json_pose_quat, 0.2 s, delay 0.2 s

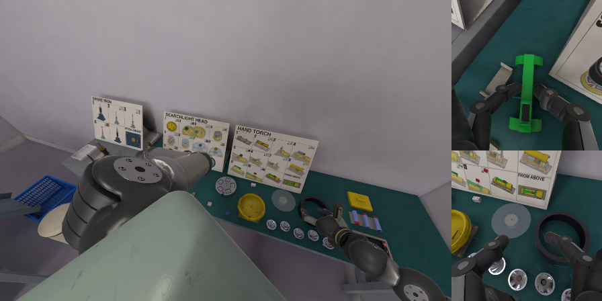R 535 -10 150, 50 58 -64, 75 -66 -1, 49, tips 0 -34 145, 23 103 129, 0 32 147, -23 100 131. L 230 825 19, 30 56 -77, 83 -55 -7, 13, tips 0 17 145, 23 -101 130, 0 -14 147, -23 -103 129. Base. Head 46 46. Camera 110 59 765, 48 50 -72, 72 -70 0
{"right": {"position": [0.535, -0.010, 0.150], "rotation": [0.179, -0.824, -0.374, -0.387], "gripper": 0.049, "thumb": [0.000, -0.034, 0.145], "index": [0.023, 0.103, 0.129], "middle": [0.000, 0.032, 0.147], "ring": [-0.023, 0.100, 0.131]}, "left": {"position": [0.230, 0.825, 0.019], "rotation": [0.188, -0.837, -0.433, -0.278], "gripper": 0.013, "thumb": [0.000, 0.017, 0.145], "index": [0.023, -0.101, 0.130], "middle": [0.000, -0.014, 0.147], "ring": [-0.023, -0.103, 0.129]}, "base": [0.000, 0.000, 0.000], "head": [0.798, 0.805]}

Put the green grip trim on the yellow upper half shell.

{"right": {"index": [0.023, 0.103, 0.128], "ring": [-0.023, 0.103, 0.129]}, "left": {"position": [0.230, 0.825, 0.022], "gripper": 0.000, "thumb": [0.000, 0.013, 0.144], "index": [0.023, -0.096, 0.135], "middle": [0.000, -0.008, 0.145], "ring": [-0.023, -0.094, 0.136]}}
